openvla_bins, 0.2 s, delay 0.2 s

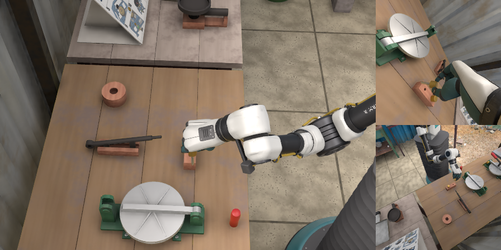R 13 63 1224, -17 25 95, -98 9 -20, 7, tips 15 31 124, 17 62 126, 7 45 63, -10 42 56, -22 42 51. Base. Camera 1148, 1 -58 -82

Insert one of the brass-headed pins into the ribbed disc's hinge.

130 135 128 92 128 128 0 128 128 128 128 128 128 128 128 128 128 128 128 128 128 128 128 128 128
